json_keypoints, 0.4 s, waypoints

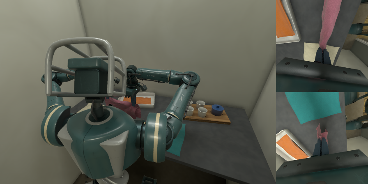R 326 -50 177, 0 0 -100, -97 24 0, 2. L 373 137 176, 0 0 -100, -97 26 0, 2. Base. Camera -318 -241 635, 85 21 -49, 21 -98 -6
{"right": {"points": [326.4, -50.4, 297.4, 336.9, -53.0, 177.4, 315.6, -47.8, 177.4]}, "left": {"points": [373.2, 136.7, 295.7, 362.3, 139.9, 175.8, 383.5, 134.2, 175.7]}, "base": [0.0, 0.0, 0.000]}

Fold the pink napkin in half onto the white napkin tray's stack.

{"right": {"points": [368.3, -57.2, 297.5, 384.0, -59.7, 178.1, 364.4, -55.7, 177.1]}, "left": {"points": [406.9, 134.0, 296.9, 402.4, 136.8, 176.5, 423.9, 132.0, 177.6]}, "base": [-0.1, 0.0, 0.000]}
